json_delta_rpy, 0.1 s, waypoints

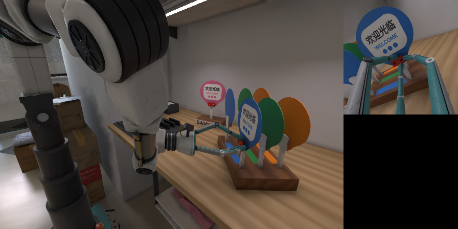R 454 -583 955, 73 -68 -7, -38 -31 -87, 20, tips 0 -17 198, 13 7 199, -14 8 199. Base. Camera 5 -786 1209, 61 73 -31, 76 -65 -4

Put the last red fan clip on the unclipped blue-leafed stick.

{"arm": {"position": {"x": 1.3, "y": -2.1, "z": -0.5}, "grip": 0.02, "thumb": {"thumb_x": -1.0, "thumb_y": 14.6, "thumb_z": -4.8}, "index": {"index_x": -9.0, "index_y": -6.2, "index_z": -3.1}, "middle": {"middle_x": 16.9, "middle_y": -15.3, "middle_z": -8.0}}}
